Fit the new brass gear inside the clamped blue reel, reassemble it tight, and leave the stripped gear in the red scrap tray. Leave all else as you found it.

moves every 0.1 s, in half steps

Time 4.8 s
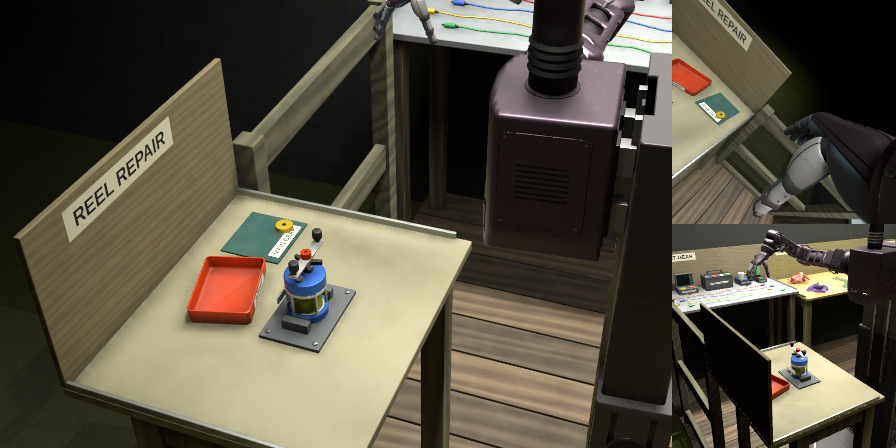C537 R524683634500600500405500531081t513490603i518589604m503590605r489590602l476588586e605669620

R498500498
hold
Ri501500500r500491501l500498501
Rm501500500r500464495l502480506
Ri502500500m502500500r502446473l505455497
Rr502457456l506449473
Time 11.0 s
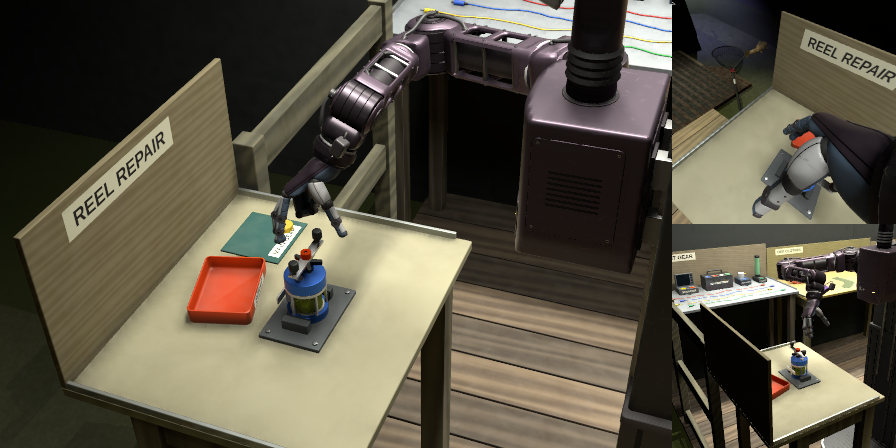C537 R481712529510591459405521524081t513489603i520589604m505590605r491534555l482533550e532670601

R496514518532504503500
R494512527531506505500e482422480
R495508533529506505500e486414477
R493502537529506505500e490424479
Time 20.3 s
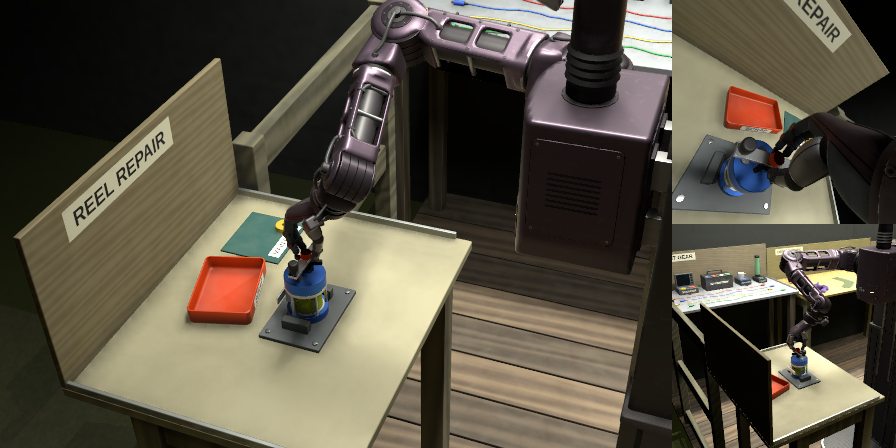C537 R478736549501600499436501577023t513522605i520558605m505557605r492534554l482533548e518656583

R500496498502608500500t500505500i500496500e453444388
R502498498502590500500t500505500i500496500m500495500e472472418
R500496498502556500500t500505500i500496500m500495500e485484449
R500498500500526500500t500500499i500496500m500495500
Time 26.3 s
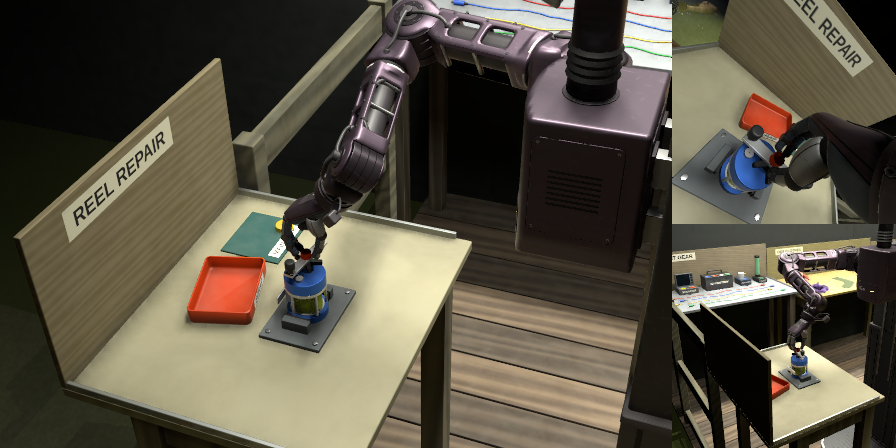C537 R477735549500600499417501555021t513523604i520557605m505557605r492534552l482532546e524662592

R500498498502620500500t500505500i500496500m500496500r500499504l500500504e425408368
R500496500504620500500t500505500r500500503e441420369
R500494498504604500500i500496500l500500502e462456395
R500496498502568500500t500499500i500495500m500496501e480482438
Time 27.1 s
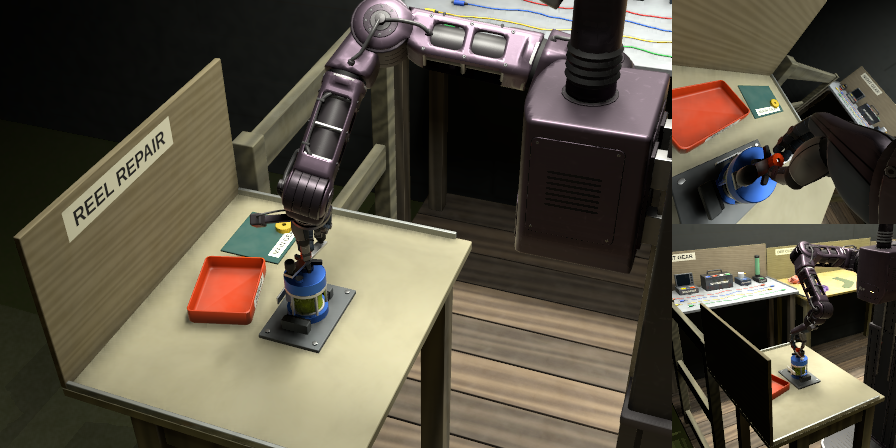C537 R477735550500600500494500600013t513524604i520551605m505550605r492534555l482533550e512649566

R502498498502466500500t501513496i499495498m500496497r500500497l501500498
R500498498500428500500t501512497
R502498500500396500500i499494498m500495498l501500498
R502498500498382500500r500500498l501500498e538498587
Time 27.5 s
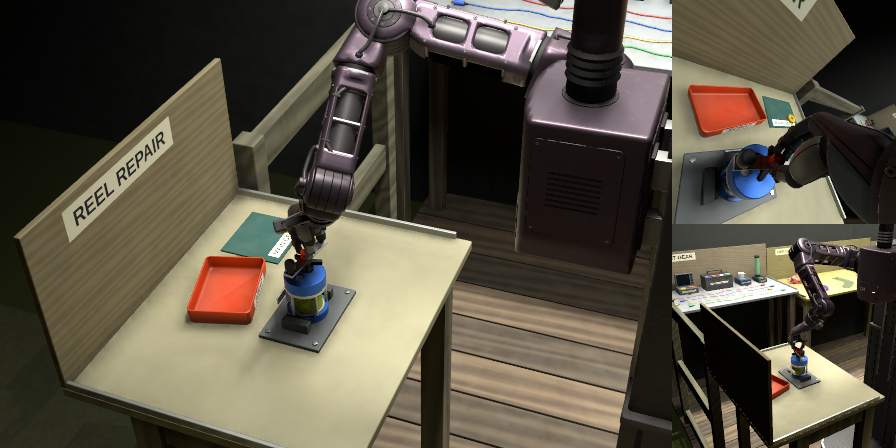C537 R477735549500600500452500588011t513527604i520550605m505550604r492534553l483533548e514645570

R502498498498380500500r500500498e553528616
R502500498498380500500r500500498l500500498e568546628
R502498498500380500500e577550617
R502498498500380500500t500510497r500500498l500500498e577540597
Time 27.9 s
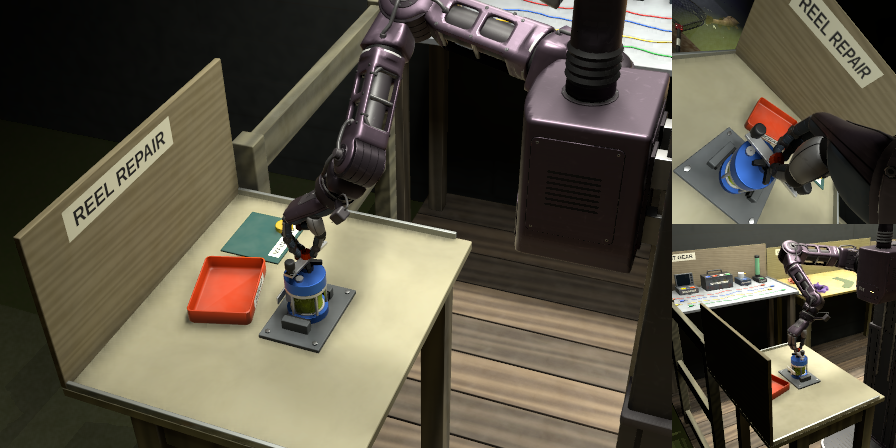C537 R477735550501600500403501524010t513527604i520551605m506550605r492534551l483533546e526652593

R502500498500380500500e563518566
R504502498498380500500
R502500498498402500500t500505499i499496499m500497499e497442484
R500498498498448502500t501500500i500499500m500499500r500500501l500500501
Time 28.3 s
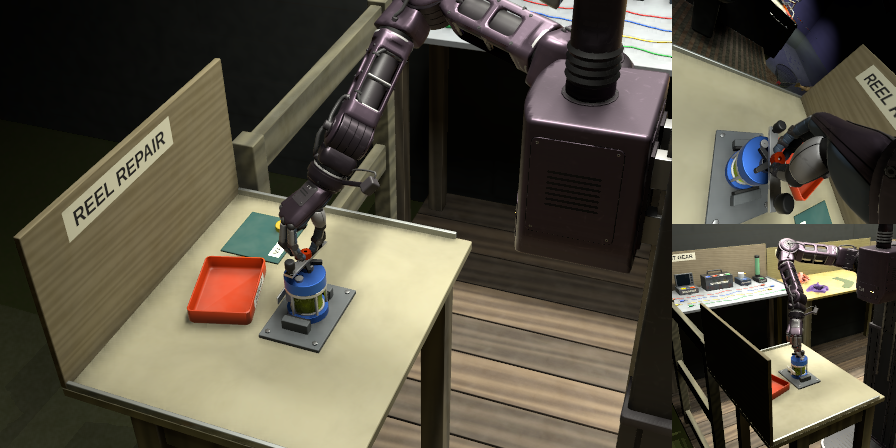C537 R477735550501600501411501454010t513528604i520551605m506551605r492534549l483533544e532649599

R502498496498500500500t501497500i500502500m500501500e511520515
R504500498500546500500t500496500i500504500m500504500e525572536
R502500500500576500500t500496500i500505500m500504500
R500498500500598502500t500497500
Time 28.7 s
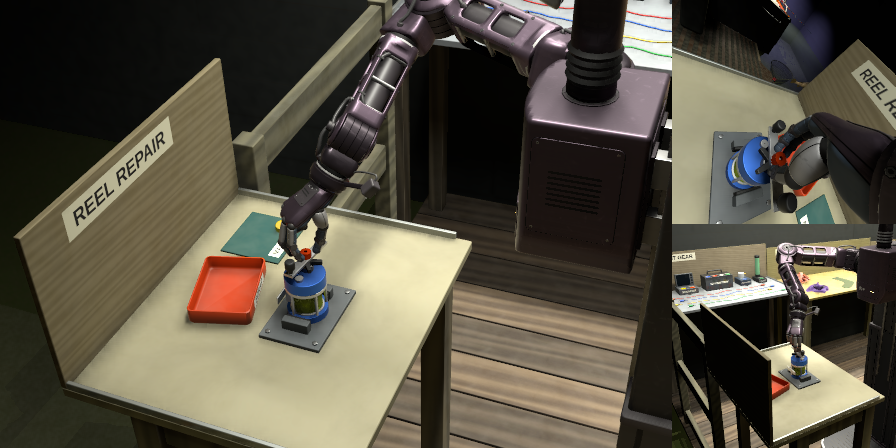C537 R478735549501600501409501459017t513524604i520554605m506555605r492534550l482533545e535658603

R498498498500610502500e472550477
R498498496500618500500i500501500m500501500r500500502l500500501e445522449
R499500494500620500500r500500503l500500502e425488427
R499500494502620500500m500501500l500500503
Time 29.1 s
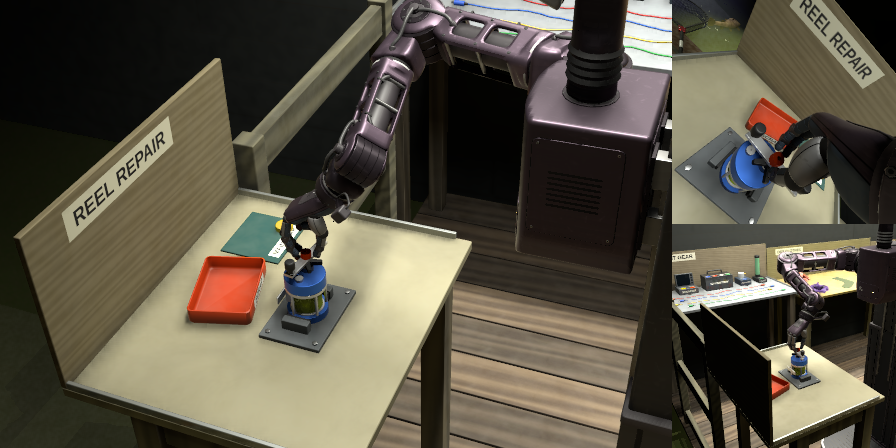C537 R478735550501600499409501542021t513522604i520557605m506556605r492534552l482533546e527663596

R500498496504620500500t499502500i500498500m500497500r499500504l500500504e416420373
R500498498504620500500t499504500i500495500m500495500e429418366
R500496500504620502500m500495500e450436378
R500496498502596502500t500504500i500495500m500495500e469466410
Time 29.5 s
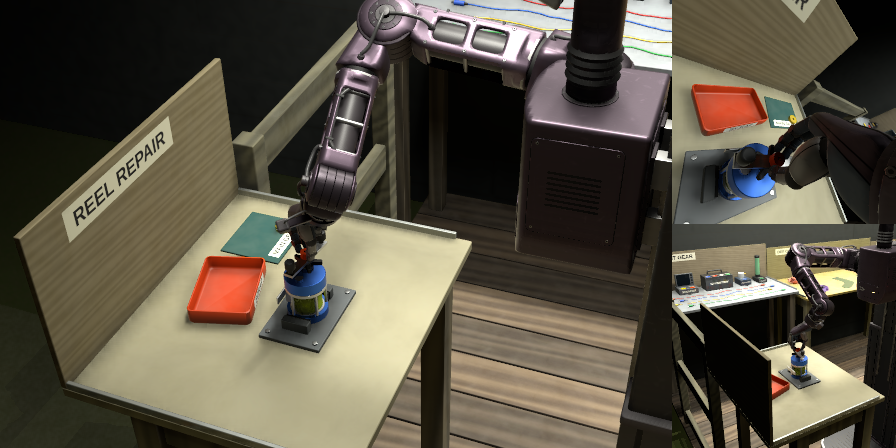C537 R477735549500600500459500591016t512525604i520554605m506553605r491533555l482533550e514650572

R500496498500558500500t500504500i500495500m500495500
R500498500500526500500t500499500i499494500m500499500e494494478
Rt501503499i499498499m499497498
R502498498t501509497i499497498m499496497r500500498l500500498
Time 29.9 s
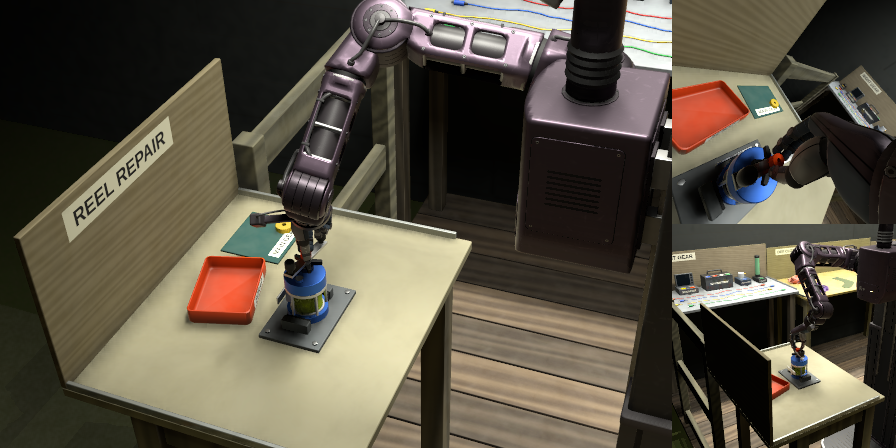C537 R477735550500600500495500600012t512525605i520549606m506550606r491534556l482533550e512648565

Rt502510497i499498498l501500498
Ri499497499r500500497
Rt501508498i499496499m500496499l501501498
Rr500500498l501500498
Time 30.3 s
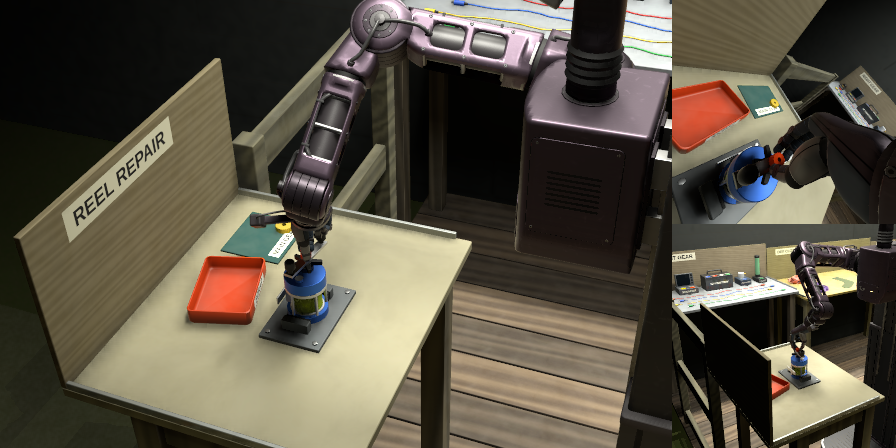C537 R477735549500600500495500600011t512527604i520551605m505550605r491534553l482533548e512648565

R502496500r500500498l500500498
hold
R502498500r500500498l500500498
R502498500
Rt501509498r500500498l500501498
hold
R502498500500498500500
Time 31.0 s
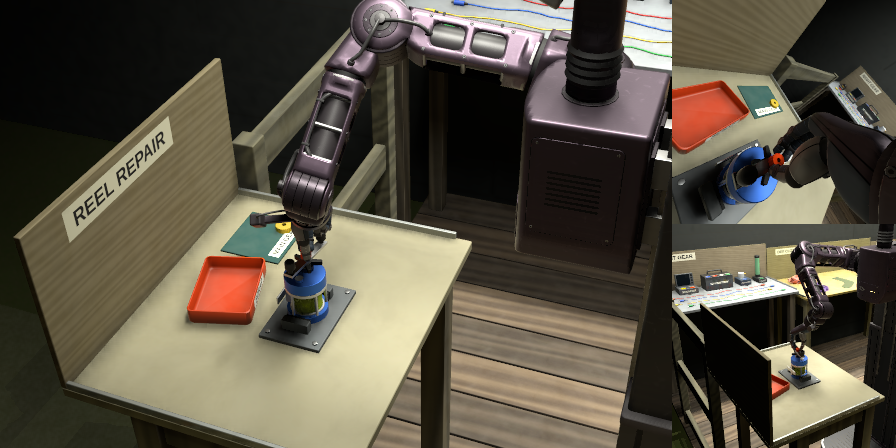C537 R477735549500600500495500600011t512526604i520550605m505549605r492533549l482534544e512648565

R502498500500490500500r500501499l500501499
R502498500500472500500
R502498500500436500500
R502498500500402500500t500510497r500501499e523480550
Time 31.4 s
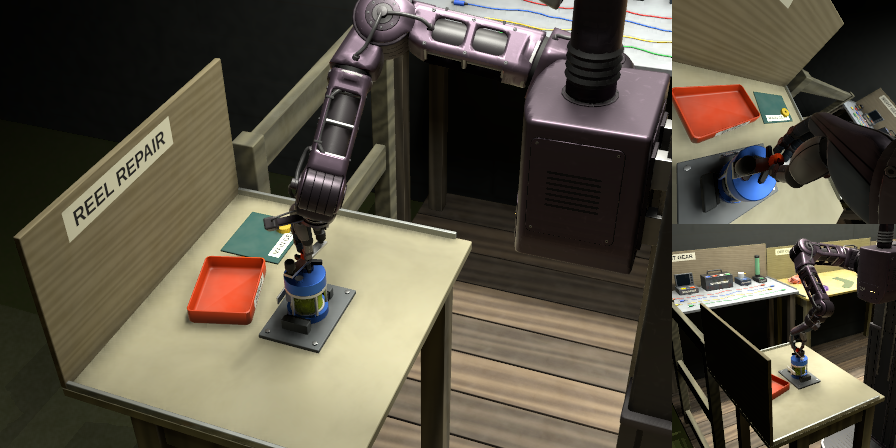C537 R477735550500600500474500597011t513526605i520550605m505549605r492534548l482535543e513646568

R502498500500382500500t500512496i499496498e536494581
R502498500500378500500t500513496i499495498m500496498r500501499e548516604
R504498500500378500500r500501499e563536619
R504498500500380500500t499512496e578550623
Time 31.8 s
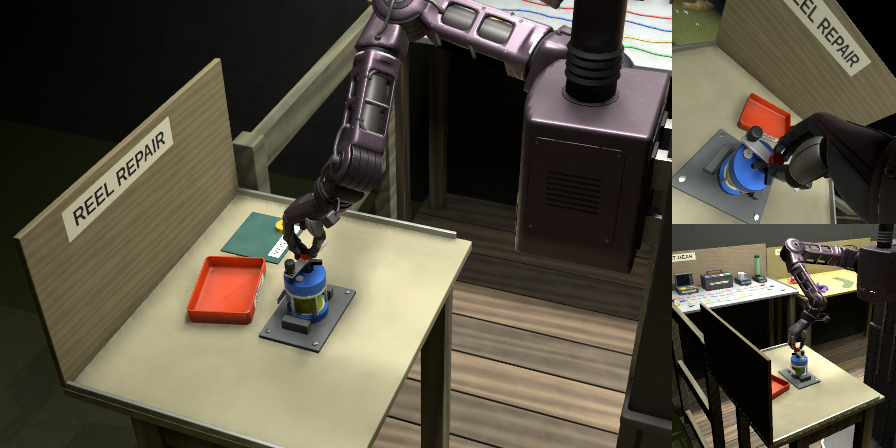C537 R477735550501600500407501538010t513527604i520551605m505550605r492536547l482535543e521648586

R502498500500380500500i499494498e583550609
R502498500498382500500t499510497i499493498e569528576
R504500500498384500500e544492540
R504498498498394500500t499507498i499494498m500495498e506452495
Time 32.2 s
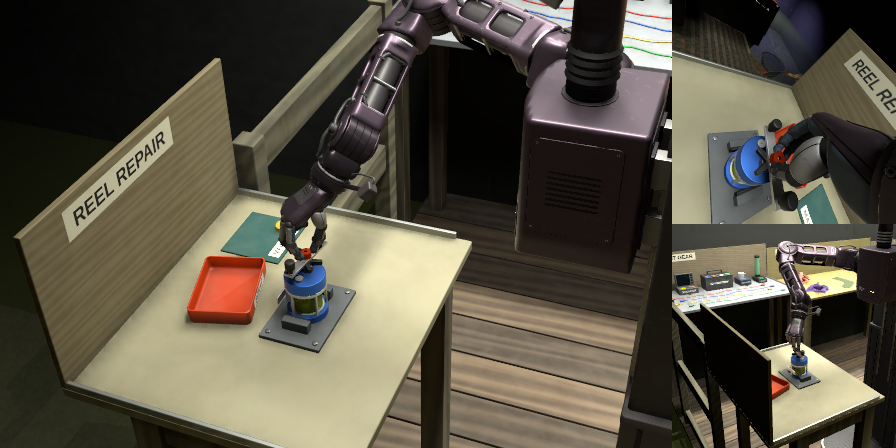C537 R478735550501600501409501460010t513529604i520552606m505551606r492536547l482535543e534653601

R502498498498432502500t500502499i499498499m500497499
R500498498498480502500t501498500i500501500m500499500e500492498
R504500498500530500500t501496500i500503500m500502500
R504500498500566498500t500495500i500505500m500505500
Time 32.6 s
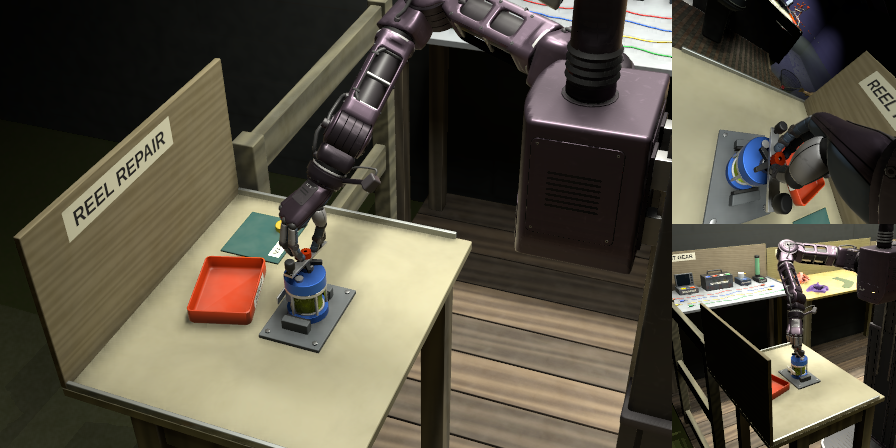C537 R478735550501600500411501454016t513526604i520554606m505554606r492536547l482535543e534652602

R500498500500590500500t500496500
R498498498500606502500t500498500m500501499
R498498496500616502500m500502499r500500501l500500501e456534462
R499500494500620500500t500499500r500500503e427492433
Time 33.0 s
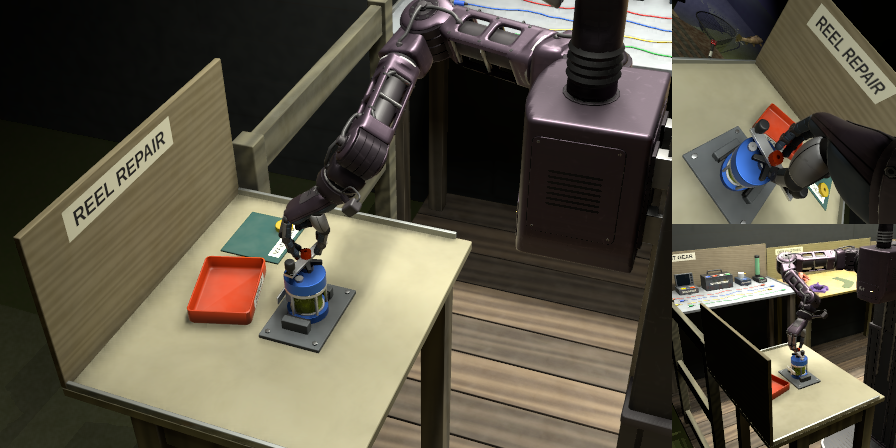C537 R478735550501600499403501525022t513523604i520557605m506557605r492536548l481535544e532665601

R500498496502620500500m500501500r500499503l501499504
R500498496504620500500r500498505l500499503
R500498498504620500500t500504501i500494500m500496501r500498506l501499505e421408367
R498496500504620502500m500495500r500499505e437418363
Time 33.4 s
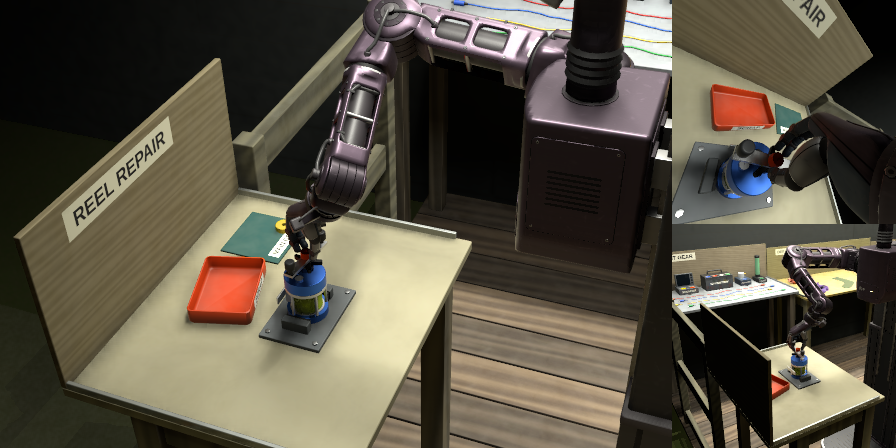C537 R478735550501600500452501588019t513524605i520555606m506555606r492533554l482533548e517654581

R500496498502608502500t500504500i500494500m500495500e460454391
R500496498502574500500t500501500i500494500m500494500
R500498500500538500500i500494500m500495500e491492469
R502498500500512500500i499499500m500494500
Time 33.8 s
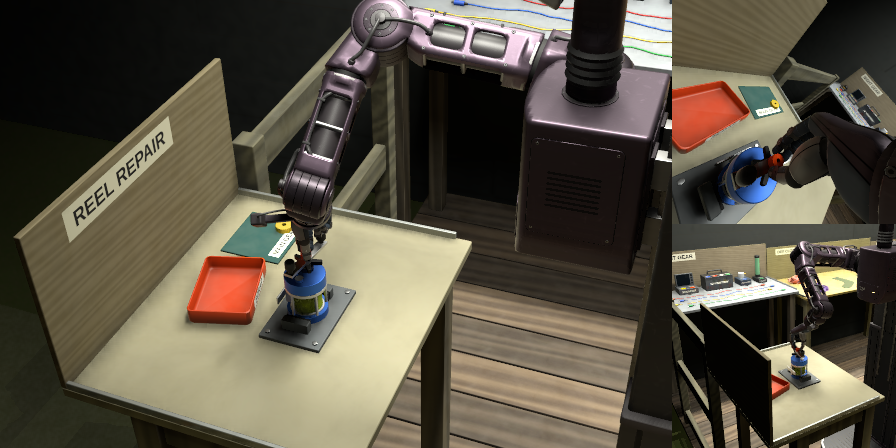C537 R477735550500600500494500600013t512524605i521550606m506550606r492534556l482533550e512649566

R502498498500498500500
R502500498500490500500t501508498i499496499m500498499e503502510
R502500498500470500500t501512497i499492498m499497498r500500498l500500498e505498516
R502500498500432500500m499497497
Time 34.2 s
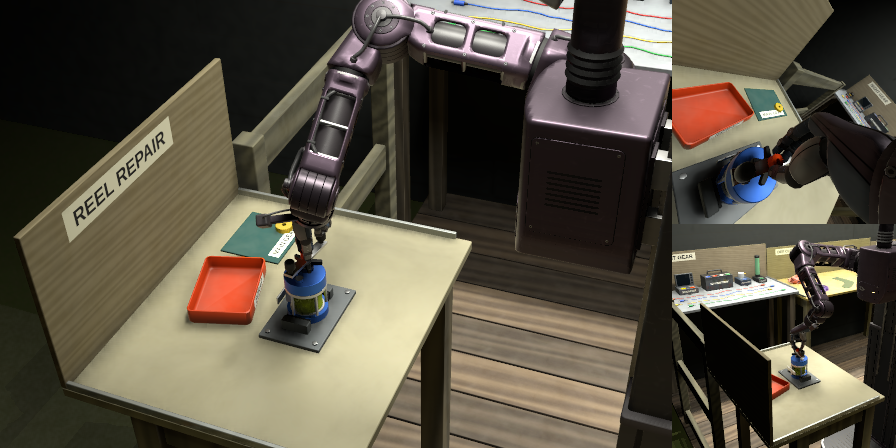C537 R477735550500600500480500598011t512525605i520549606m505548606r492534555l482533549e512648567

R502500498500398500500i499494498r500500497
R504500498500384498500t501511497i499494498m500496498l500500498e536494579
R504500498500380498500t501512496i499493497r500500498e551524610
R502500498500380500500t501512496i498491496m500495498r500500498l501500498e564542621
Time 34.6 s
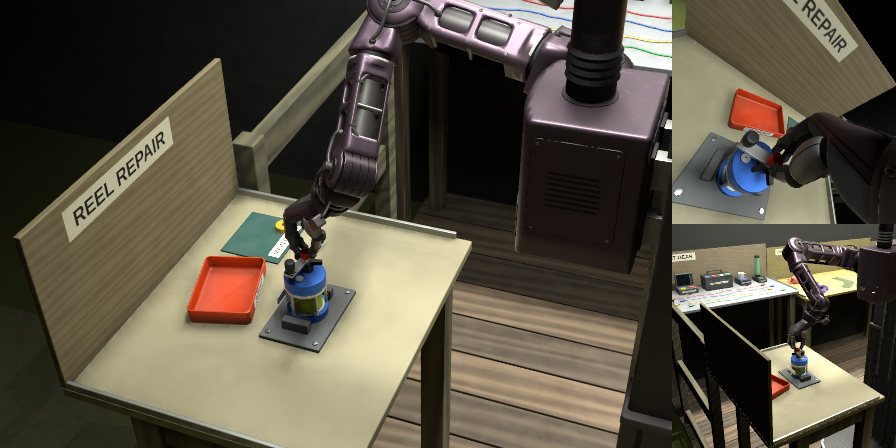C537 R477735550501600500416501554010t513527604i521550606m505549605r492533552l482533547e519647581

R504498498498380500500r500500498l501501498e575550615
R504498498498380500500r500500498e578544599
R504500500498380500500t500511497i498490497r500500498l500500498e567524572
R506502497500382500500
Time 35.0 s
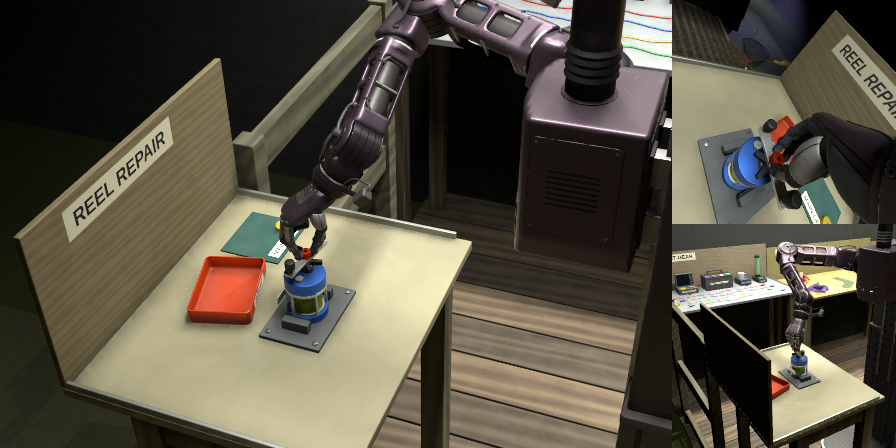C537 R477735550501600501403501475010t512528604i521551606m505549605r492533549l482534544e532654600

R504500498498398502500t500507498i498493498m500496498l500500499e501446490
R502498500498440502500t501501500i499498499m500498499r500500501l500500501e490456481
R502498498498490500500t501497500i500501499m500500499e505508506
R504500498500538498500t501496500i500504500m500503500
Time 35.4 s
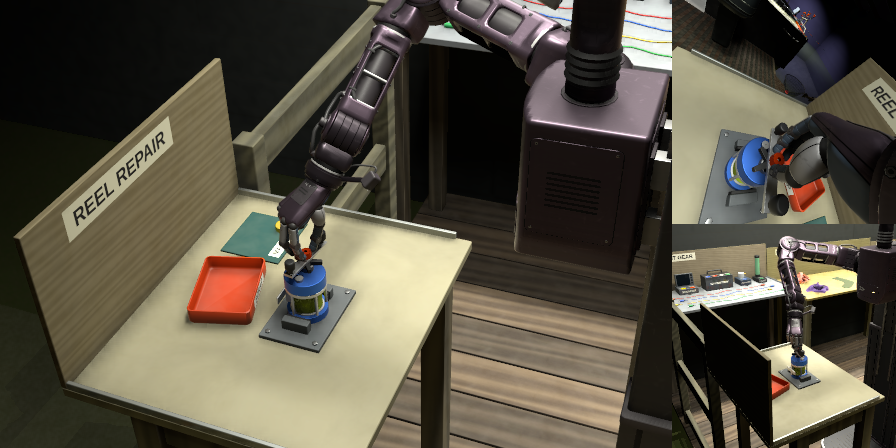C537 R477735549500600500416500446013t512526604i521552606m505552606r492533550l482534545e533648600

R504500500500572498500t501494500i500508500m500507500r500500501
R500500502500596500500t501495500m500506499r500500502l500500502
R498500500500610502500t500498500i499503499m500504499l500500503
R498498496500618502500m500501500r500500502e450528455
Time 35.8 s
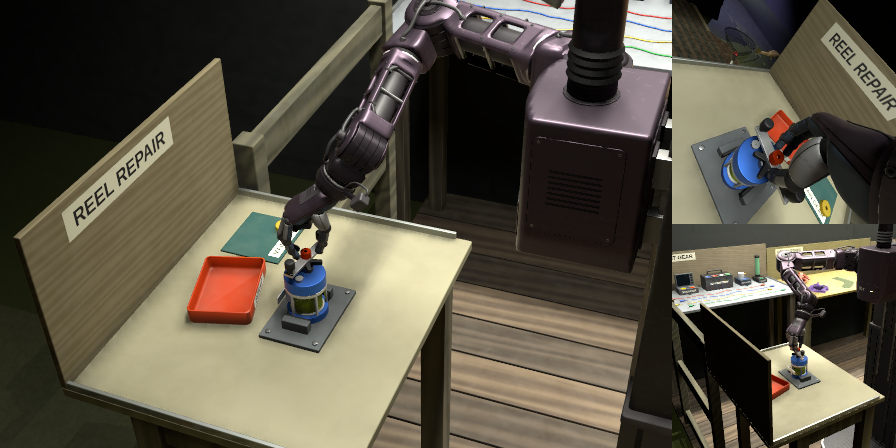C537 R478735550501600500400501498024t513521604i521558606m505558605r492533552l482534547e534664603

R500498496500620500500r500500502l500500502e427488429
R498500496502622500500i500499500m500499500
R500500498502622500500r500500502l500500501e417426381
R500500500502622500500t500504500i500496500m500495500r499501502l500499502e425412364
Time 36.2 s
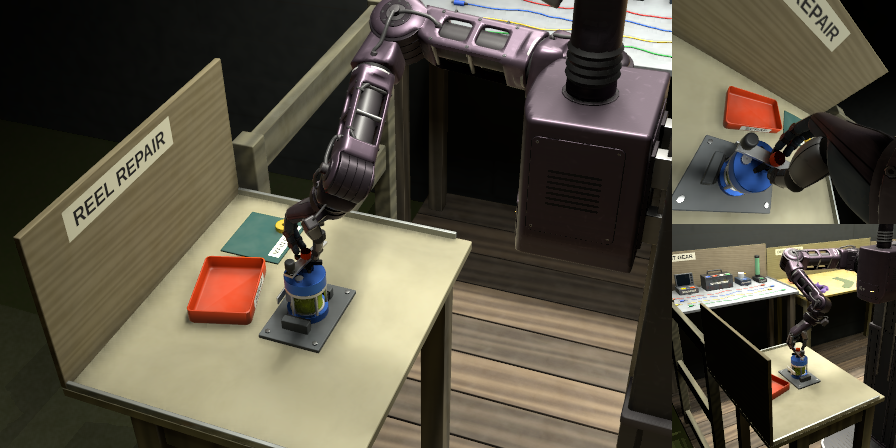C537 R478735550501600499438501578023t513522604i520557605m505558605r492533554l482534549e520658586

R500496502504624500500i500495500e444430371
R500494498502602500500t500504500m500495500e465466405
R502496496502566500500t500499500i500495500m500495500e480486440
R500496500502532500500i500495500m500495500
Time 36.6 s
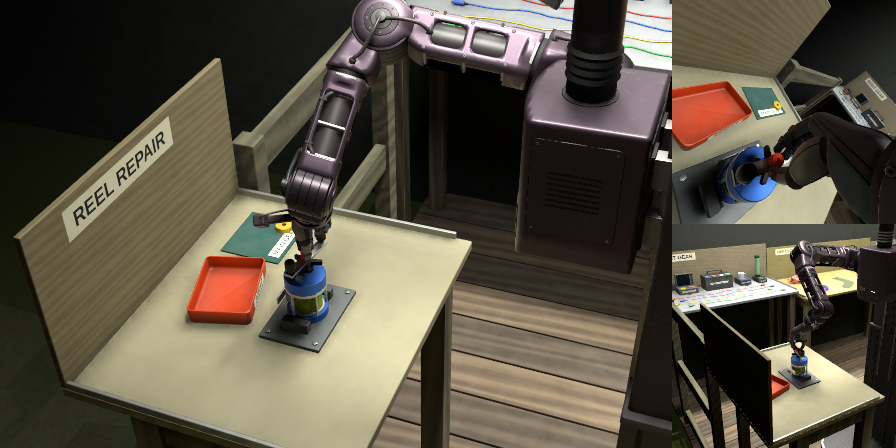C537 R477735549500600500492500600014t512524604i520551605m505551605r491534555l482533550e512648567

R502498500i500495500m500495500
Ri500501500m500495500
Rm500495500
Rt500504500i499497500m500498499
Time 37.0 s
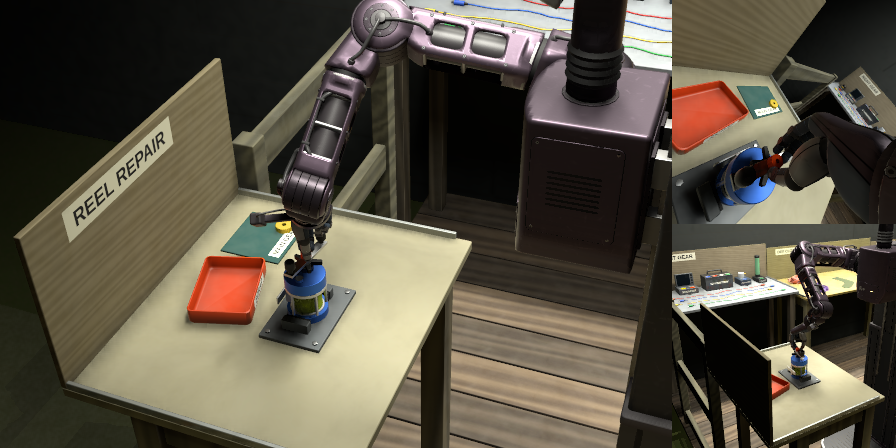C537 R478735550500600500495500600014t512523604i520551605m505547606r491534555l482533550e512648566

Rt501508498i499494498m500497497r500500498l501500498
Rt501506499i499495499m500498498
R500500498500496500500t501506498i499495498m500497498r500500498
R500500498500490500500t500507498m500496498r500500498l501500498
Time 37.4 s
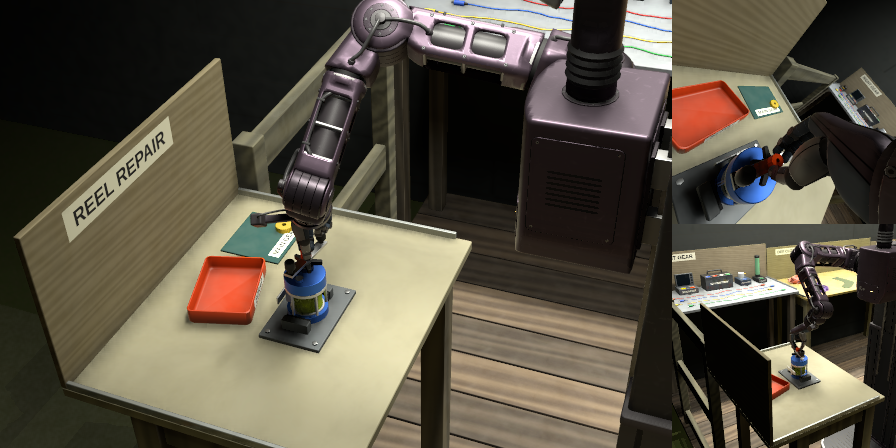C537 R477735550501600500493500600011t513524604i520549605m505547605r491534553l482533548e512648566

R500498498500462500500r500500498
R502498498500424500500r500500498l500500498e515484535
R502500498500394500500r500500498l500500498
R502500498498382500500t501508498i499495498r500500498e538500585
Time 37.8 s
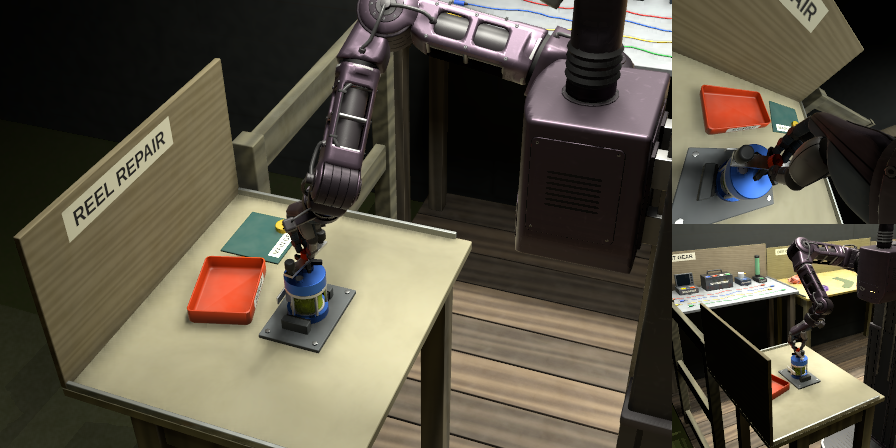C537 R477735550500600501442500581011t513525604i520549605m505547605r492534551l482533546e514645572

R504500498498380500500t501510498i499494498m500496498r500500498l500501498e552520608
R504500496498380500500t501510497i499493498m500495498r500501498e568544622
R504498496500380500500r500501498l500501498e580554619
R504500498500380500500i498492497e577548597
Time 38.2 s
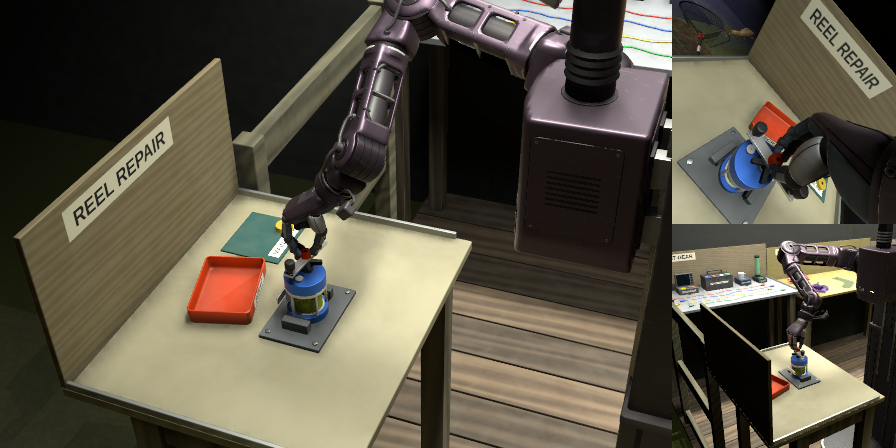C537 R477735550501600500401501512010t513527604i521550606m506548606r492534549l482534544e526652594

R504500498500382500500t500508498i498491497m499493497r500501499l500501499e565520568
R506502495498384500500e533480527
R506500497498404500500t500504499i499494498m500496498e499448488
R504498500498448500500t501500500i500499500m501499500r500499500l500499500e490460483
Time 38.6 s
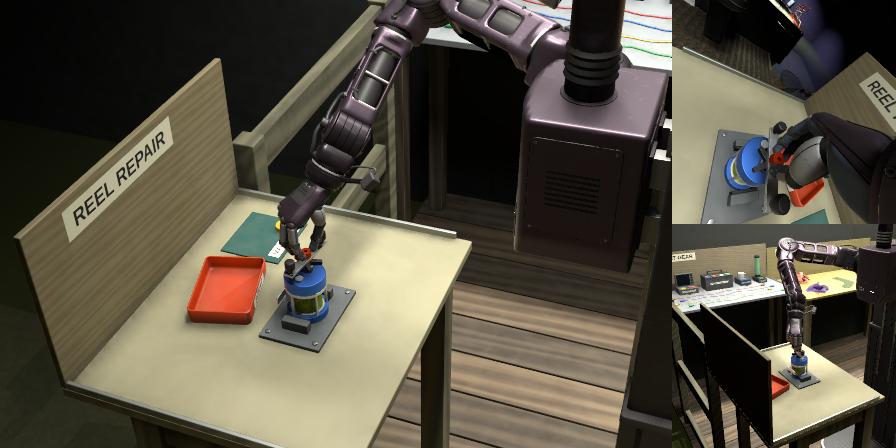C537 R477735550500600501417500444011t513527604i521551606m505550606r492535548l482535543e533649600

R504500498500496500500t501498500i500502500m501501500
R506502497500544498500t500496500i500504500m500503500
R504502500500574498500t500494500i500507499m500508499r500500501l500500501
R500500502500598500500t500496500i499506499r500500503
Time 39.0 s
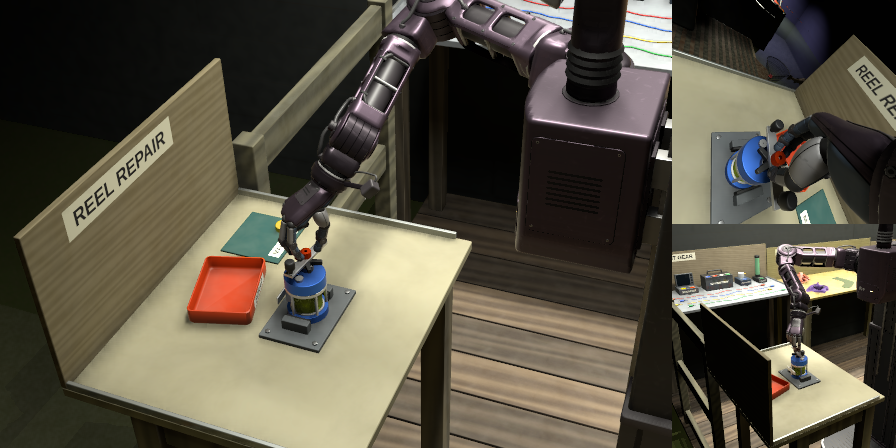C537 R478735550501600501407501463019t513523604i521555606m506555606r492534548l481534543e536657604

R498500500500612502500t500499500i499503499m499504498l501499504e478558484
R498498496500620502500i499500500m499501499r500500505e447524453
R499500494500622500500t499500501m500499500
R500500496500622500500r500500504
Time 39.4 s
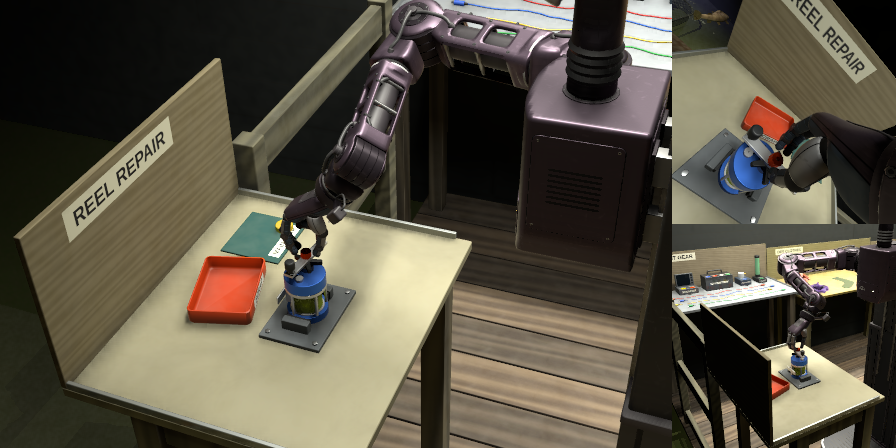C537 R478735549501600499413501549024t513521604i520557605m505558605r492534554l482533547e528665597

R502502498502622500500i500499500m500500501l500500503e409410370
R498496502504622500500t500505500i500495500m500495500e420398357
R498494500504624500500e443434369
R500494498502600500500t500505500i500495500m500494500e467468409
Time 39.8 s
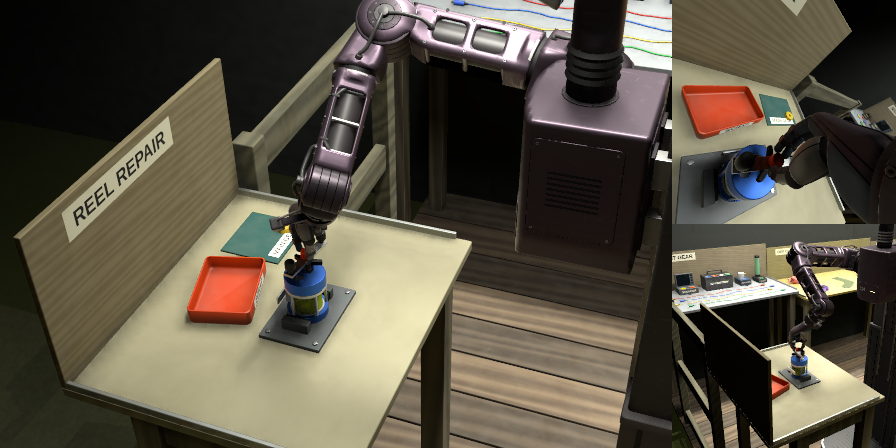C537 R477735550500600500475500597016t512525605i520553605m505553605r492534555l482533550e514650573

R502496498502564500500t500501500i500495500m500495500e483486445
R502498500502528500500t500499500i500495500m500495500
Rm500495500
R502500500500496500500i500500499m500494500
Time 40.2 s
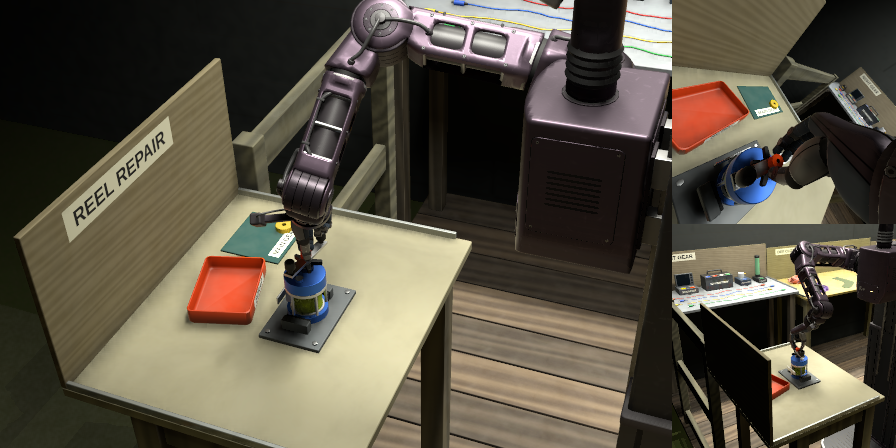C537 R477735550500600500494500600013t512523605i520549606m505549606r492534555l482533550e512648566

R502500498500488500500t501507498i500498499m500499499
R502500498500460500500t501512497i499496499m500498498r500500498l500500498
R502500498500420500500i499495499l501500498
R502498498500392500500r500500497e528476558
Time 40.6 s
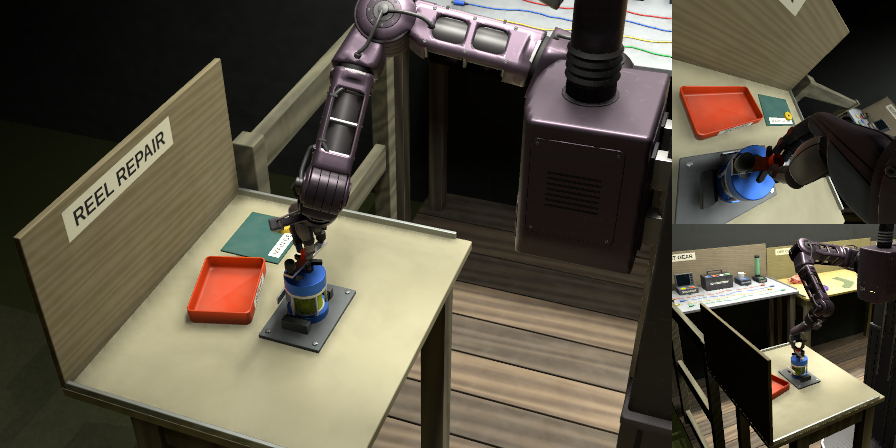C537 R477735550500600500458500591011t513526604i520550606m506549605r492534554l482533549e513646569

R504498500500380500500t501510497i499494498m499496498l501501498e541506593
R502500500498380500500t501511497m499495498r500500498e555530615
R502500498498380500500t501512496i498492497m499494497r500500498l500500498e570546624
R504498498500382500500r500500498l500500498e577550611
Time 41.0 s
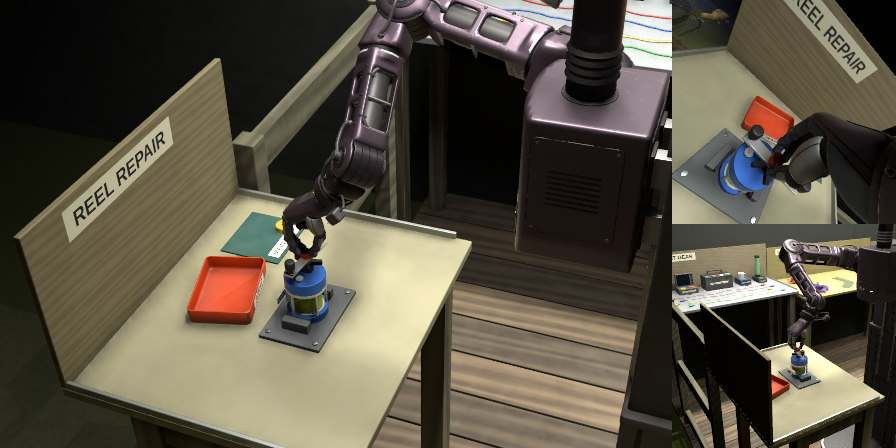C537 R477735550501600500408501540010t513526604i520550606m505548605r492534552l483533547e523649589

R504498500500380500500t500511497r500500498e577540593
R504500500500380500500i499491497r500500498l500500498e562514564
R506502497498382500500
R504500498498410500500t500504499i499494499m500497499e494444482
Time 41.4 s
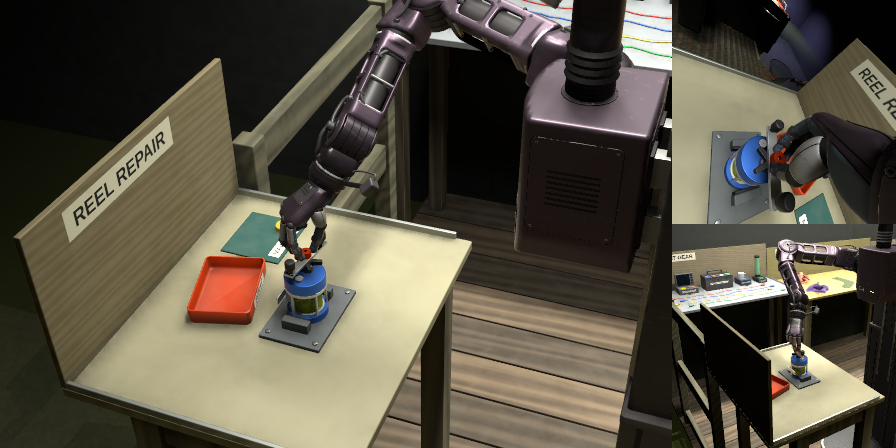C537 R478735550501600501412501452009t513529604i521552606m504550605r492534549l482533544e533652601

R502498498498454502500t500499500i499499500m500499500r500500501l500500501
R502498496498506500500t501496500i499502500m500501500e511524515
R504500498500550498500t500495500i499504500m500504500
R502500500500580498500t500494500i500507499m500507499r500500502l500500501
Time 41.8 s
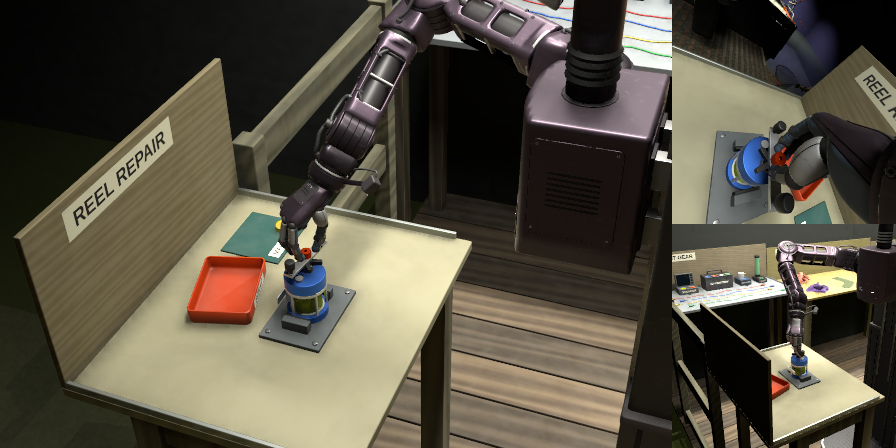C537 R478735549501600500411501454016t513525604i520554606m504553606r492534550l482533545e535653602

R500500500500600500500t500497500i500504499m501506499l500500501
R498498498500614502500m501505499l500500501e467548473
R498498496500620502500m501501500r500500502l500500501e443520447
R498498496500620500500i500499500l500500501
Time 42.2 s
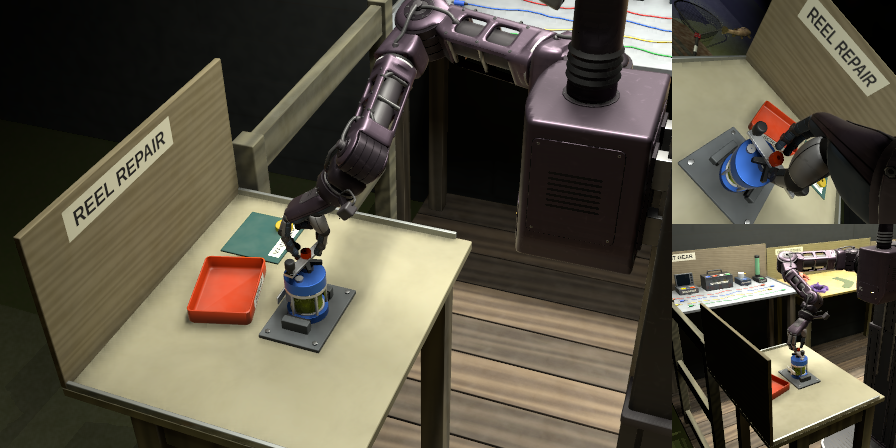C537 R478735550500600499406500534024t513522604i520558605m505558605r492534553l482533547e530663599

R500500498502620500500l500500501
R502502500502622500500t500502500i500496500m500497500r500500503l500499503e411406366
R498496500504624500500t500503500i500495500m500496500e427400360
R498494498504622500500i500495500m500496500e448442374
